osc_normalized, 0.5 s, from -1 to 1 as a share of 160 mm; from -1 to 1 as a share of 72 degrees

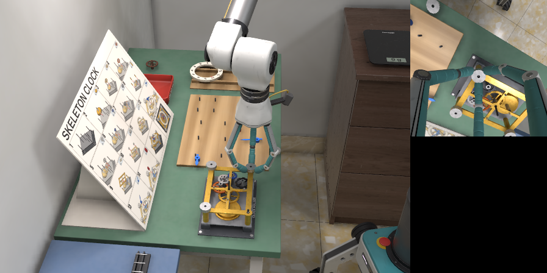R 541 29 71, 0 0 -100, 27 96 0, 18, tips 0 -15 199, 13 7 199, -14 8 198. Base. Camera 770 931 946, -10 -76 -65, -99 15 -2

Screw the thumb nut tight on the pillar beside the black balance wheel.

[0.002, 0.004, 0.002, -0.002, 0.001, 0.572, 0.72, 0.000, -0.098, 0.027, 0.124, 0.049, 0.039, -0.109, 0.079, 0.041, 0.000, 0.000, 0.000]
